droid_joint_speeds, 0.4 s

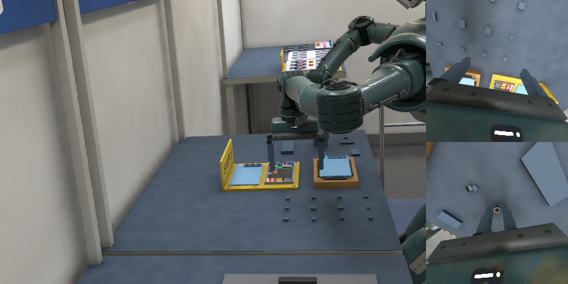R joints 97 34 -115 115 86 -68 1, 383 -115 21, 1 0 -100, 98 -18 0, 22. L joints 82 82 -84 137 -92 89 -15, 299 299 97, 0 0 -100, 94 35 0, 110. Torso joints 341. Base. Camera -234 1605 592, 49 -83 -29, -87 -48 -9

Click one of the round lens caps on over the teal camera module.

[0.00, 0.00, 0.00, 0.00, 0.00, 0.00, 0.00, 0.91, 0.00, 0.00, 0.00, 0.00, 0.00, 0.00, 0.00, 0.00, 0.000, 0.000, 0.000, 0.000]
